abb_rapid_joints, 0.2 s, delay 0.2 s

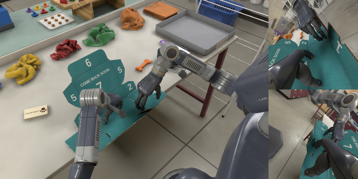R joints 40 65 -59 93 87 -93 -39, 461 -114 835, -1 -3 -100, 10 99 -3, 84, tips 15 -2 124, 24 97 125, 6 96 125, -10 40 66, -21 39 59. L joints 27 67 -64 84 74 -74 -30, 541 32 817, 14 3 -99, -28 96 -1, 84, tips 15 3 124, 23 -96 125, 6 -96 125, -10 -41 66, -22 -40 60. Torso joints 409. Base. Camera 37 407 1555, 51 -51 -69, -71 -71 0
T_ROB_R: MoveAbsJ [39.9,64.7,-58.9,92.7,86.9,-92.9,-39.0], vmax, fine, tool0;
T_ROB_R: g_MoveTo 83.7;
T_ROB_R: Set_thumb [15.0,-2.3,124.3];
T_ROB_R: Set_index [23.8,96.8,125.4];
T_ROB_R: Set_middle [5.9,96.0,124.9];
T_ROB_R: Set_ring [-9.9,40.2,66.0];
T_ROB_R: Set_little [-21.3,39.0,59.5];
T_ROB_L: MoveAbsJ [27.3,67.1,-63.7,84.0,73.6,-74.3,-30.0], vmax, fine, tool0;
T_ROB_L: g_MoveTo 84.0;
T_ROB_L: Set_thumb [14.7,2.9,124.0];
T_ROB_L: Set_index [23.4,-96.3,125.0];
T_ROB_L: Set_middle [6.2,-96.0,125.3];
T_ROB_L: Set_ring [-9.5,-40.6,66.0];
T_ROB_L: Set_little [-21.6,-39.6,59.7];
Set_torso [408.9];
Set_base [0.0,0.0,0.0];

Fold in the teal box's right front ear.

T_ROB_R: MoveAbsJ [39.9,64.8,-58.9,92.8,86.9,-93.0,-39.0], vmax, fine, tool0;
T_ROB_R: g_MoveTo 83.5;
T_ROB_R: Set_thumb [15.2,-2.0,124.2];
T_ROB_R: Set_index [23.8,95.7,125.4];
T_ROB_R: Set_middle [5.9,96.2,124.9];
T_ROB_R: Set_ring [-9.9,40.2,66.3];
T_ROB_R: Set_little [-20.6,39.1,59.8];
T_ROB_L: MoveAbsJ [27.2,67.2,-63.5,83.9,73.5,-74.5,-30.0], vmax, fine, tool0;
T_ROB_L: g_MoveTo 74.6;
T_ROB_L: Set_thumb [17.7,-4.1,126.0];
T_ROB_L: Set_index [23.1,-91.5,126.0];
T_ROB_L: Set_middle [6.2,-95.4,125.3];
T_ROB_L: Set_ring [-9.5,-40.6,66.1];
T_ROB_L: Set_little [-21.4,-39.6,59.7];
Set_base [0.1,0.1,0.0];
